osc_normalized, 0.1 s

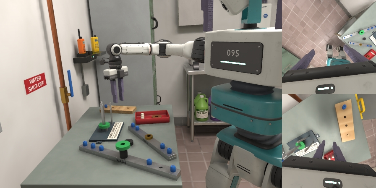R 336 -557 109, 0 0 -100, -94 -35 0, 34. L 381 206 456, 0 -1 -100, 29 -96 1, 128. Base. Camera 787 524 459, -46 -85 -27, -87 49 -6

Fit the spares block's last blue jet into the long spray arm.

[-0.003, -0.151, -0.012, 0.005, -0.002, -0.055, 0.47, 0.000, 0.000, 0.000, 0.000, 0.000, 0.000, -1.00, 0.000, 0.000, 0.000]
